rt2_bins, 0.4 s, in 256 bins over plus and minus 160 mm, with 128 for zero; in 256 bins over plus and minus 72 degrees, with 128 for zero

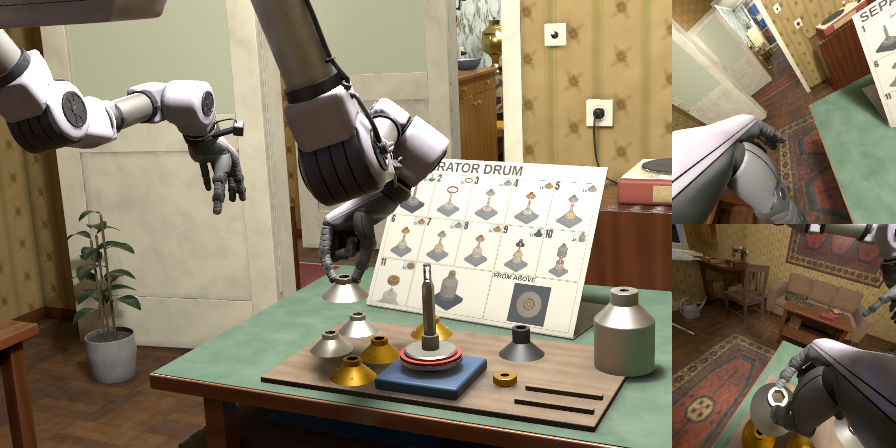R 338 -255 169, -36 5 -93, 22 97 -4, 9, tips 14 29 124, 22 63 125, 5 44 66, -12 41 58, -27 38 54. L 635 25 224, 0 0 -100, -100 0 0, 96, tips 15 12 123, 26 -105 124, 5 -106 125, -16 -106 122, -40 -102 103. Base. Camera -1055 -567 575, 95 22 -22, 21 -98 -6

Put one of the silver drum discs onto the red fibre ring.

0 119 70 172 128 128 112 255 128 128 128 128 128 128 128 128 127 128 129 127 128 129 127 128 128 128 128 128 128 0 128 128 128 128 128 128 128 128 128 128 128 128 128 128 128 128 128 128
